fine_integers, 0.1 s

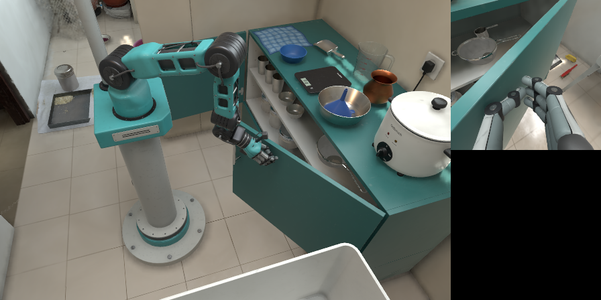R 477 -282 208, 71 -37 -60, -46 -89 0, 0, tips 0 -7 121, 19 1 123, 0 4 124, -19 1 123. Camera 92 -972 1093, 19 65 -73, 96 -29 -1
47718,-28220,20777,25568,-6262,12819,0,0,-696,12149,1935,149,12279,0,446,12423,-1935,149,12262

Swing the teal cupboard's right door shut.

50880,-26426,20383,25727,-5836,13043,34,0,-411,12017,1935,125,12271,0,50,12282,-1935,125,12253
